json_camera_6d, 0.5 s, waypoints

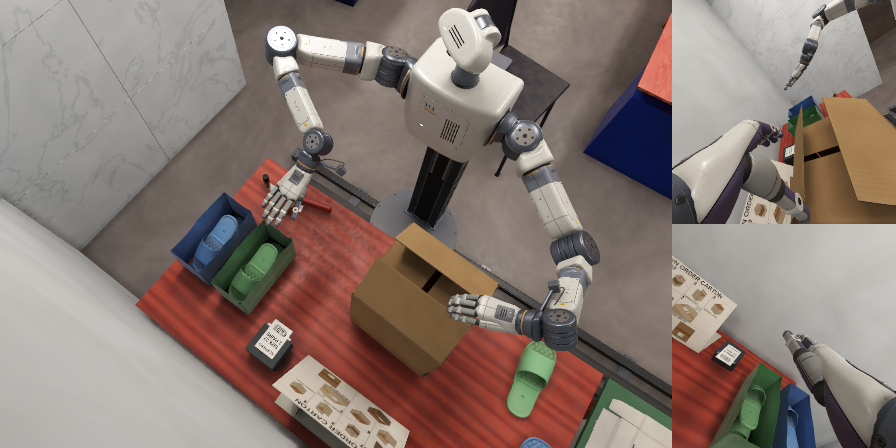R -132 -46 1450, -18 61 77, -57 58 -59, 29, tips 56 104 74, 27 143 97, 5 153 102, -18 145 97, -40 123 85. L 349 221 1206, -28 27 92, 88 46 13, 96, tips 15 13 123, 21 -106 124, 4 -106 125, -12 -107 122, -28 -104 102. Base. Camera 1718, -1 -40 -92
{"right": {"position": [-0.132, -0.046, 1.450], "rotation": [0.806, 0.540, -0.242, -0.565, 0.582, -0.585], "gripper": 0.029, "thumb": [0.056, 0.104, 0.074], "index": [0.027, 0.143, 0.097], "middle": [0.005, 0.153, 0.102], "ring": [-0.018, 0.145, 0.097], "little": [-0.040, 0.123, 0.085]}, "left": {"position": [0.349, 0.221, 1.206], "rotation": [0.392, -0.845, 0.363, 0.876, 0.464, 0.134], "gripper": 0.096, "thumb": [0.015, 0.013, 0.123], "index": [0.021, -0.106, 0.124], "middle": [0.004, -0.106, 0.125], "ring": [-0.012, -0.107, 0.122], "little": [-0.028, -0.104, 0.102]}, "base": [0.000, 0.000, 0.000]}

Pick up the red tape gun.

{"right": {"position": [-0.134, -0.046, 1.451], "rotation": [0.806, 0.539, -0.244, -0.566, 0.582, -0.584], "gripper": 0.030, "thumb": [0.056, 0.104, 0.074], "index": [0.027, 0.144, 0.096], "middle": [0.005, 0.153, 0.102], "ring": [-0.018, 0.144, 0.097], "little": [-0.040, 0.123, 0.084]}, "left": {"position": [0.347, 0.221, 1.206], "rotation": [0.392, -0.845, 0.363, 0.876, 0.463, 0.132], "gripper": 0.096, "thumb": [0.015, 0.013, 0.123], "index": [0.021, -0.107, 0.124], "middle": [0.004, -0.106, 0.125], "ring": [-0.012, -0.107, 0.122], "little": [-0.029, -0.104, 0.102]}, "base": [0.002, -0.125, 0.007]}
